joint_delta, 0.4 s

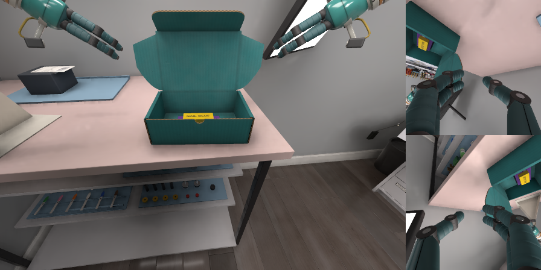R joints 69 59 -53 70 114 -52 -129, 645 -208 978, 39 65 -65, -79 60 12, 33, tips 0 -26 146, 12 24 146, -12 25 147. L joints 56 51 -25 73 92 -67 -122, 635 231 977, 41 -63 -66, 77 63 -12, 34, tips 0 26 145, 12 -25 147, -12 -25 147. Torso joints 481. Base. Head 0 38. Camera 194 0 1049, 79 0 -62, 0 -100 0

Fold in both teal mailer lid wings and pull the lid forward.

R505494493512487507524500t500500500i500500500m500500499 L508490492502490501517501t500500500i500500500m500500500 B500500500
